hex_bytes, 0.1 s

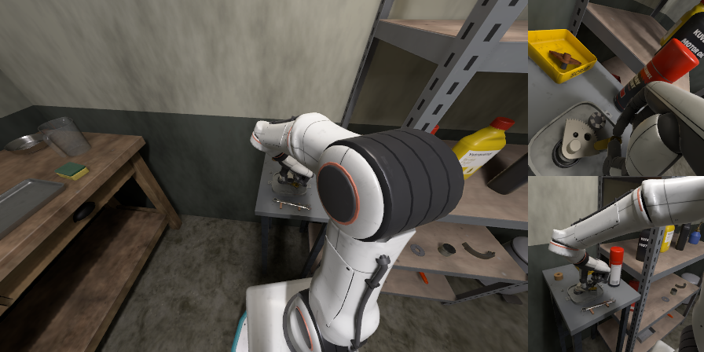R 136 561 524, 0 100 0, 99 0 12, 2, tips 24 49 155, 26 81 157, 9 64 89, -14 61 80, -31 60 72. Base. Camera 616, 0 70 71, 100 0 0

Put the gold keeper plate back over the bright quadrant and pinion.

800800810800800800FFF800800800800800800800800800800800800800800800800800800
